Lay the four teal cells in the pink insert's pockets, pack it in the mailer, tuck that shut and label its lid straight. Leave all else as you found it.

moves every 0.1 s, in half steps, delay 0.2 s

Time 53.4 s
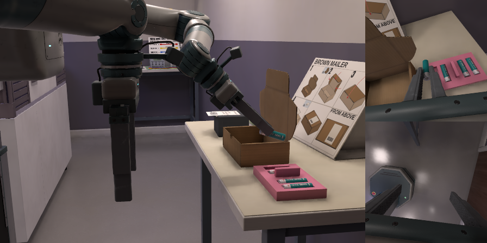C511 R475555409500600500506500400128e423478342 L554558498573568507505505400017e506494574

L497532495e499504476
hold
hold
hold
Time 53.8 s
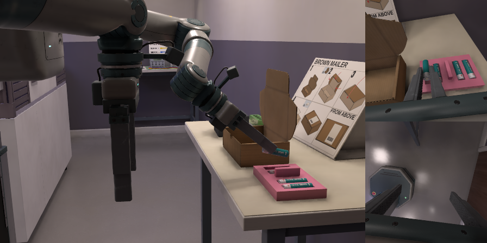C511 R475555409500600500506500400128e423478342 L554567494576564508511500401017e506496569

hold
L500502503
L502508504
L505518504500502500500
L507528504
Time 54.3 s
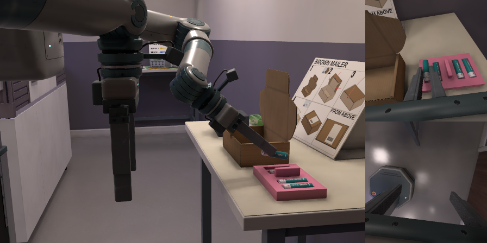C511 R475555409500600500506500400128e423478342 L554567494576564508511500401017e506496569

L509534502
L509536502
L507528501
L506520502
